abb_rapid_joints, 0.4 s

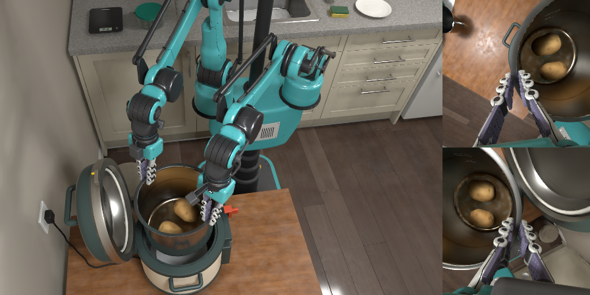R joints 31 9 108 -2 82 13, 460 -449 434, 10 -9 -99, -70 -71 0, 11. L joints -38 53 83 2 81 -6, 617 -288 435, 10 -11 -99, -69 -72 1, 11. Torso joints 243. Camera 1132 -383 1399, -61 13 -78, 17 98 4
T_ROB_R: MoveAbsJ [31.4,9.3,107.5,-1.6,82.3,13.1], vmax, fine, tool0;
T_ROB_R: g_MoveTo 11.0;
T_ROB_L: MoveAbsJ [-38.0,53.0,83.2,1.6,81.5,-6.1], vmax, fine, tool0;
T_ROB_L: g_MoveTo 10.9;
Set_torso [243.1];

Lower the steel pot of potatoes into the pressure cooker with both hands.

T_ROB_R: MoveAbsJ [30.9,12.2,116.7,-2.3,82.3,13.8], vmax, fine, tool0;
T_ROB_R: g_MoveTo 0.0;
T_ROB_L: MoveAbsJ [-38.1,52.0,93.1,1.0,81.5,-5.9], vmax, fine, tool0;
T_ROB_L: g_MoveTo 0.0;
